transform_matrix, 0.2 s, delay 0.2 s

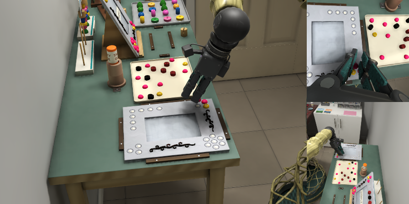R 524 103 877, 42 -3 -91, -7 -100 0, 15. Camera 409 1018 1510, 20 -79 -58, -98 -20 -6
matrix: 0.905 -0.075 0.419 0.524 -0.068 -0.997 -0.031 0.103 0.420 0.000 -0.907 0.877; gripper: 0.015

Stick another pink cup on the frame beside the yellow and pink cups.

matrix: 0.905 -0.075 0.419 0.524 -0.068 -0.997 -0.031 0.102 0.420 0.000 -0.908 0.860; gripper: 0.013
